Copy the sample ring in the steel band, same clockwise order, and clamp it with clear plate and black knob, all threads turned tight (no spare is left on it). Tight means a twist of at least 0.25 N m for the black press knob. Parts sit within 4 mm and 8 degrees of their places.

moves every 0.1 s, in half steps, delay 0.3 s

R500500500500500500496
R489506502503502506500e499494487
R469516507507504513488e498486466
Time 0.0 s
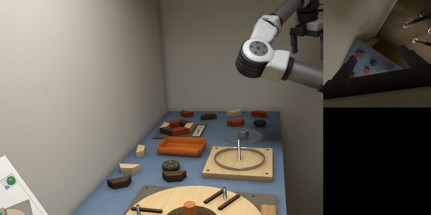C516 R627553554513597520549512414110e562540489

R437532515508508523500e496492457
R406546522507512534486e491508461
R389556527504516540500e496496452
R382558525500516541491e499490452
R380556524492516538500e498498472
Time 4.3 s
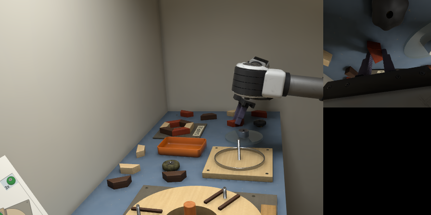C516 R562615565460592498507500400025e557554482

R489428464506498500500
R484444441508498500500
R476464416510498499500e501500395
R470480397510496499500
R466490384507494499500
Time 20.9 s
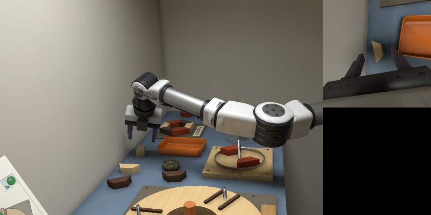C516 R473604512484586548598520498063e559574443

R499524501503500497500
R499512499500498500478
hold
R500502500500500500500
hold
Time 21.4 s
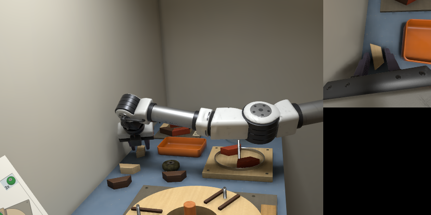C516 R471613514501579561600500498038e557577456

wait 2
R500480500
R501454499
R507424496500500506500
R517410489498498513500
R532432479498498518500
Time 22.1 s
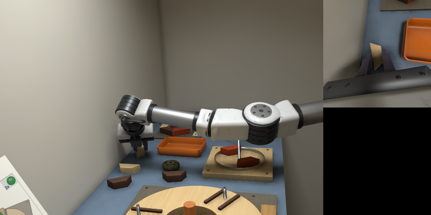C516 R471613514501579561600500498025e557577456

R546464471498498524500
R556484467498500527500e542542395
R578492458495502527500e556544390
R601496447495504524500
R614498440495510515500
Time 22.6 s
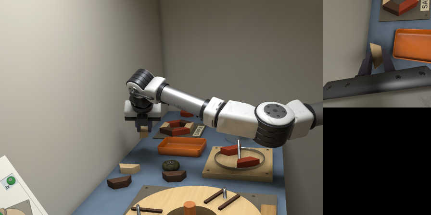C516 R476595511491580560599511500025e561575439

R618500439496514504500
R622502441496520487500
R625502441498524474500
R621504445500526465500
R609508450501526460500
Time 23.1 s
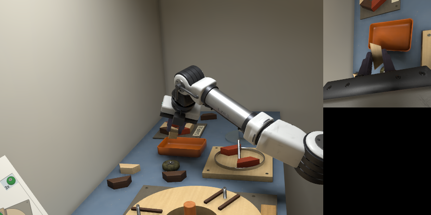C516 R504594497478579557595531494025e579585411

R578518466501522466500
R545528480502514476500
R519528491
R506520497
R500512500
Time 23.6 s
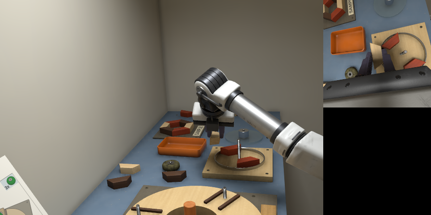C516 R533596484511580558596505474025e590589402

hold
hold
hold
R499504499
R499510499
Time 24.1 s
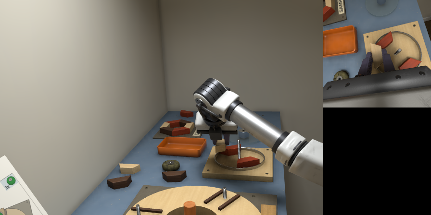C516 R535601483517579559596500471025e591592402

R499518499
R501520499
R504520499
R507516499
R504512499
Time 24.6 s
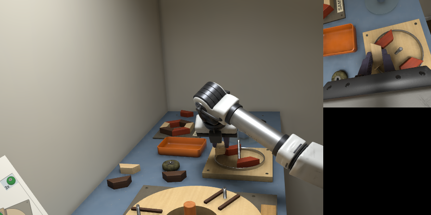C516 R535603483517579559596500472025e591594402

R503510497
R501512499
R500514500
R499510501
R499506501500500497511
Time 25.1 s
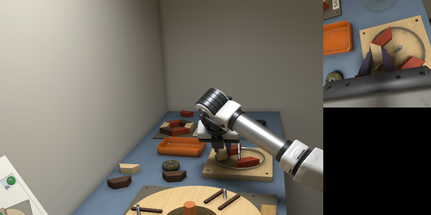C516 R536607482517579559596500472025e593596401

R500504500
R500502500500500500500
hold
hold
hold
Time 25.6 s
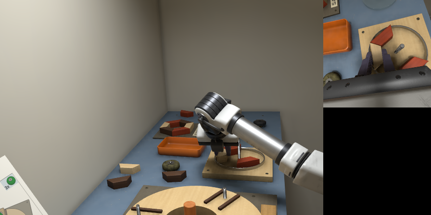C516 R536609483518579559596499471025e594598402

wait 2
R500482500
R500462503
R501444516496494498500
R500440533492484497505
R499460569485468492500
R499486602479452489508
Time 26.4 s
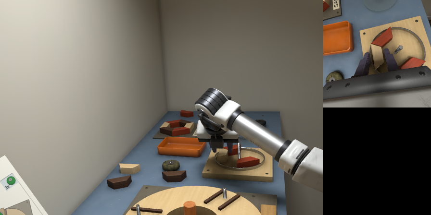C516 R536605483518579559596500472036e593595401

R501502619475444488500
R500504620478442488504
R500502620481442488500
R501502619481442488503
R501502619482442487500
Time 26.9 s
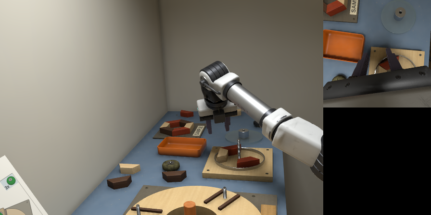C516 R536597500508586551600491500044e581580408

R503502620483440488504
R503504620483440488500e449450627
R503502620485440487503
R504502619485438487500
R504502619485438487504
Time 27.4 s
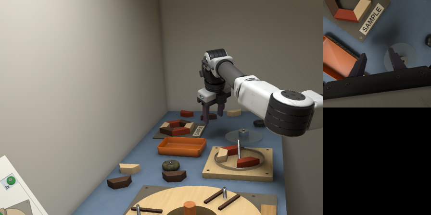C516 R536598532496594535584484552055e564561432

R504502619483440488500
R504502619483440488503
R506502618482438487500
R507504611482442489500
R507516584486456494500
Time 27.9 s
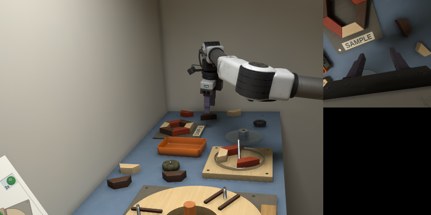C516 R536598567494599515535488593062e557551471

R502524550493474496500
R499526520497488497500
R500520506
R499510501
hold
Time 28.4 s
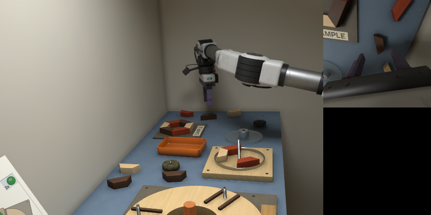C516 R538601592499600501491499600065e565551507

hold
hold
R500506500500502508496
R499512501499502520482
R499518501499506537500
R497524503498508548474
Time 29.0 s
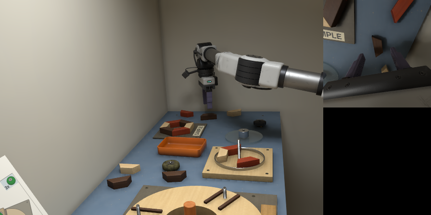C516 R537603593500600500490500599065e565552508

R498528504497508547500
R497528503497506538500
R499530501499504523500
R500526500500500508500
R500518500
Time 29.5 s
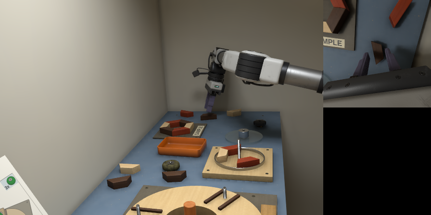C516 R537608593467595499495499600039e565548505

R501510501500500500477
hold
R500502500
hold
hold
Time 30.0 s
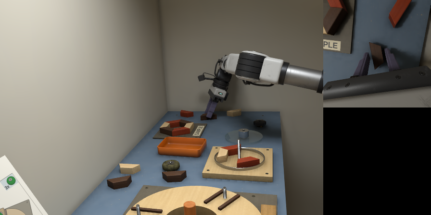C516 R537614593458591499496500600039e565549506

hold
R500480500
R500454500
R500420494
R499400487500502500500
R498408466500508500500
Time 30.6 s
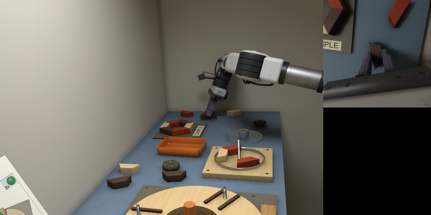C516 R537613593458591499497500600025e565549506

R499430443500512500500e484478433
R497456415501516499500e471498401
R497478397501520499500e472500376
R497492382501524499500
R499498375501524499500
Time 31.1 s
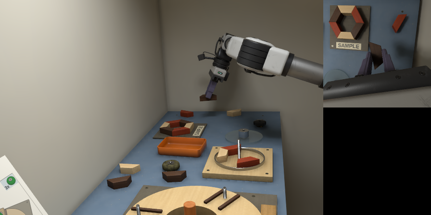C516 R537590584458591502503499600025e565539496

R499502373500524497500
R499502373499526499500
R499502373500526500500
R499500373500524500500
R499500373499524499500
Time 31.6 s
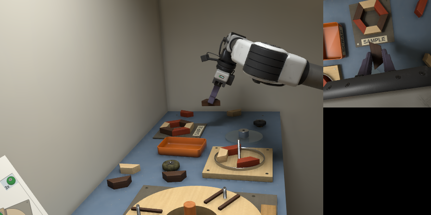C516 R537588552460591512525498597025e562538460

R499502373499524499500
R500502374500526500500
R499500373500526500500e585536383
R499500373497524500500
R499502375497524500500
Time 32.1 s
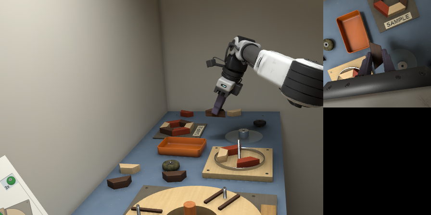C516 R537588518464591521547498588025e573545422

R499504378497524500500
R499506381500522500500
R501516401500518500500
R501530425497514500500
R499544455497510500500
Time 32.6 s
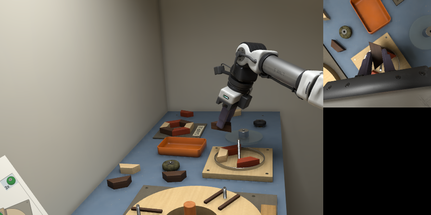C516 R538589488468591527564499577025e597557395

R498552477
R500546492
R500532497
R500516500
hold
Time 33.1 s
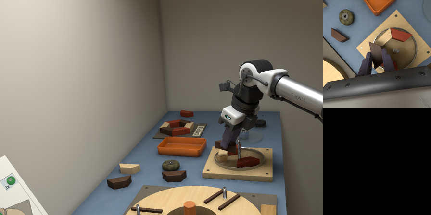C516 R538599470472591530573500569025e610569387

hold
hold
R500504500
R500510500
R500516500
R501520501
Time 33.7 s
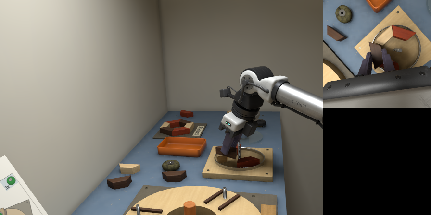C516 R538602470471591530572500569025e611571386

R503518503
R504516504
R504514504
R503512503
R500510500
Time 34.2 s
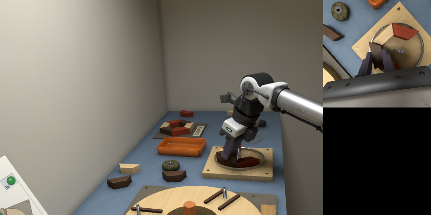C516 R538606470471591530572500569025e612573386

R500512500
R500510500
R500508500500502500511
hold
hold
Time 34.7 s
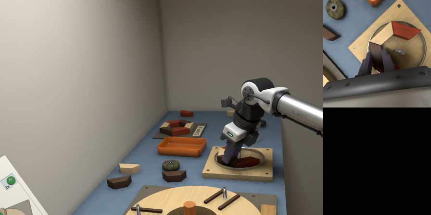C516 R539610471471591530572500569025e612575386

hold
hold
hold
hold
hold
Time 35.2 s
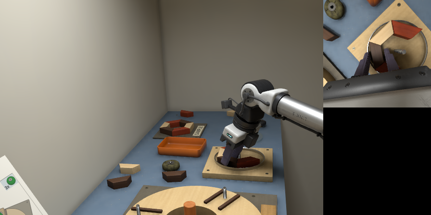C516 R539610471472591531573500568036e612575386

R500486500
R499468499500498500503
R492450497499494501500
R476442495496486501510
R441454489491466503500
R407474483490448504510
R385490479494436505500
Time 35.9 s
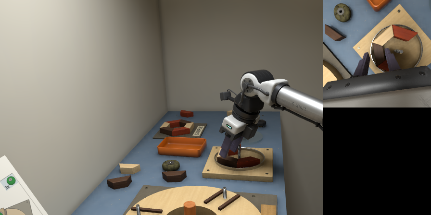C516 R538604470471591529571500570039e611572386

R376498479500430506508
R382502479506434503500
R397508481508442500500
R431518488507460499500
R462526494506478500500
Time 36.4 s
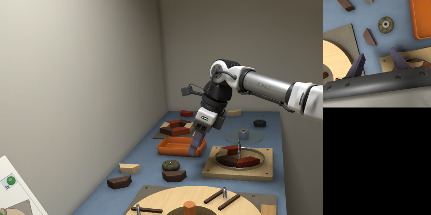C516 R510597465459591506526506597064e596558395

R485524498
R496518498500498500503
R500508500500500500500
hold
hold
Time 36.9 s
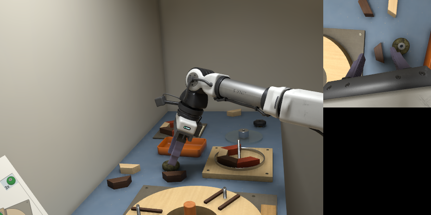C516 R497601462459591500500500600064e587559402

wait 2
R500510500500502500492
R500520500500502500478
R501532499500504500500
R503542500500504500477
R503544500500504500500e502530496
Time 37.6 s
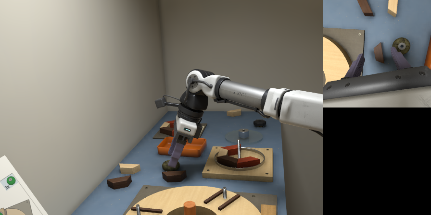C516 R497603462459591500501500600067e587560402

R500538500
R500526500
R500512500
hold
hold
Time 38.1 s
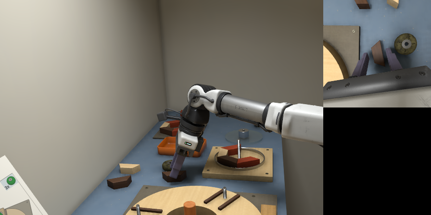C516 R498613462459591501504500600044e587566401

R500500500500500500472
hold
hold
hold
hold
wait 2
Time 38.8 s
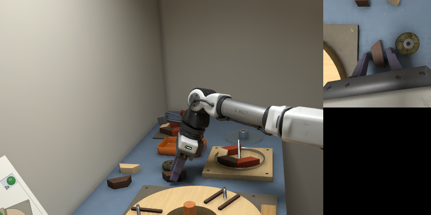C516 R498615462459591501504500600039e587567401

hold
R500478500
R501452501
R504420502
R511402503500504500500
R531408512497512500500
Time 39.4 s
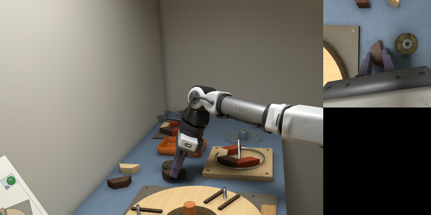C516 R498612462459591501504500600025e587566401

R553428522494520500500
R579456533493530501500
R602480539493536501500
R616494545494542500500
R621500548497546497500
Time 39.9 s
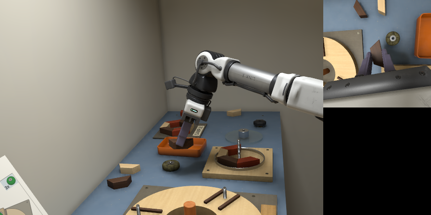C516 R504591465458591503512502599025e590555401

R624502551500548494500
R623502553503548494500
R614508549506544495500
R602520542509540495500
R571542529507528496500e512554489
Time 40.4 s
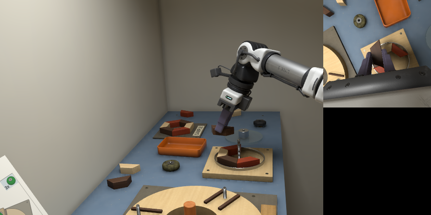C516 R538588479463591517553506585025e600555394

R538558517504516496500
R517556509
R506542503
R500522500
hold
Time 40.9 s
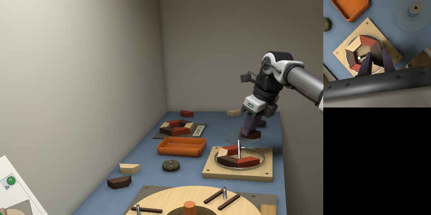C516 R557598488472591530573500568025e604566390

R500500500
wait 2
R500504500
R500508500
R499516501
R499520501
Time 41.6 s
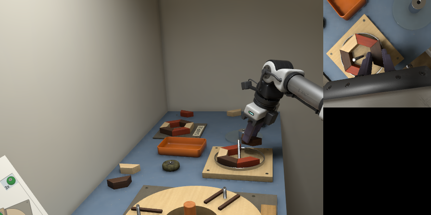C516 R557602488472591530573500568025e605569389

R497520497
R496516496
R496512496
R497510497
R499512499
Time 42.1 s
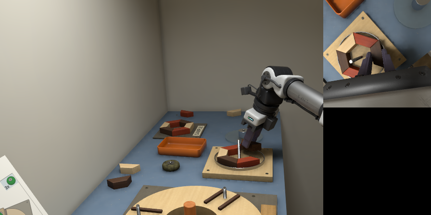C516 R556607488472591530573500568025e605571389

R500514500
R500510500
R501506501500500500511
R501504501
hold
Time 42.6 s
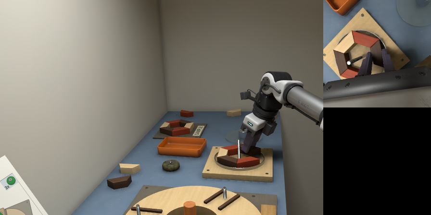C516 R556610487472591530573500568025e606573389

hold
hold
hold
R500480500
R500458500
R499426499
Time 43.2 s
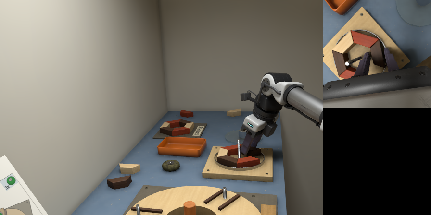C516 R556610487472591530573500568036e606574389

R490408498499498501504
R455426496497492503500
R417460493496484504508
R390486490496480504500
R380496491496478504504
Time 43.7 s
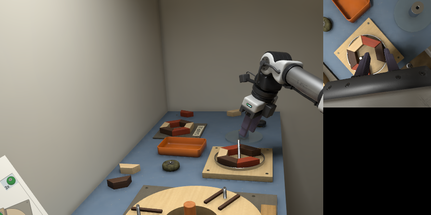C516 R554594487471591529572501569036e604565390

R376500490496478504500
R376502490496478504504
R376502490498478504500
R374500491500478506504
R374500491501478504500
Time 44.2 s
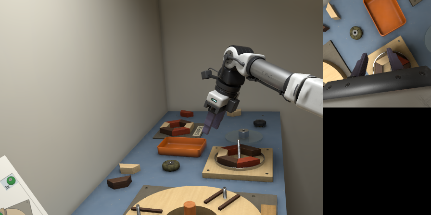C516 R524591484464591519558506581052e592558398

R376502490503480503505
R376502490504480502500
R377502491504480502504
R377504491506480500500
R383508492507480499500
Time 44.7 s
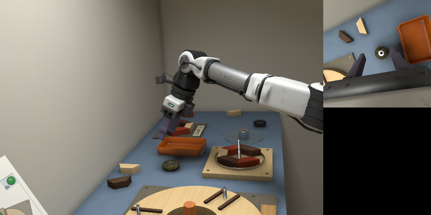C516 R491591481460591512541506591061e579556411

R414532493506486500500
R451554497501492501500
R476556498
R492544500
R499524499
